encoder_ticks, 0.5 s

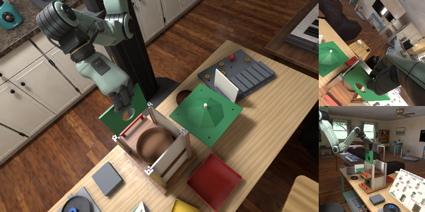R joints 62 24 112 30 -107 -49, 421 -430 446, 0 -16 -99, 100 0 0, 0, tips 19 45 148, 26 65 149, 4 63 148, -16 67 146. Torso joints 826. Base. Camera 770 -559 915, -43 31 -85, 78 60 -18
2755,2324,3323,2386,830,1493,0,19,45,148,26,65,149,4,63,148,-16,67,146,826,0,0,2048

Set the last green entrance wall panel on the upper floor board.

2756,2312,3315,2385,848,1480,0,21,66,141,26,55,145,6,56,144,-16,67,146,826,0,0,2048
